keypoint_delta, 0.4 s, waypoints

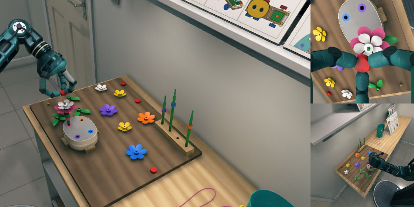R -279 615 837, 26 96 -6, -89 27 36, 19, tips 0 -17 136, 15 9 136, -16 9 136. Base. Camera 1634, 4 61 80, 100 -7 0

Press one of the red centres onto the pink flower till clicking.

R499524500488502500515495490t500513490i481488482m518488485
